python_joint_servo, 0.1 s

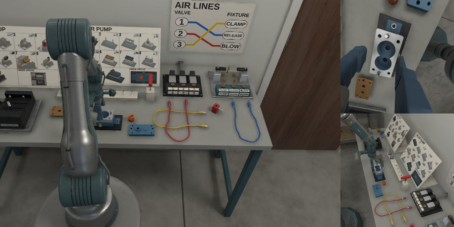R joints -23 28 121 0 31 -84, 451 176 929, 0 0 -100, -95 -30 0, 66. Torso joints 214. Camera -329 -312 1928, 66 14 -73, 27 -96 6
arm.servo_j([-0.398, 0.489, 2.112, -0.007, 0.535, -1.471])
arm.gripper.move(0.066)
torso.move(0.214)

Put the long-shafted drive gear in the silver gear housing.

arm.servo_j([-0.406, 0.441, 2.088, -0.007, 0.609, -1.463])
arm.gripper.move(0.026)
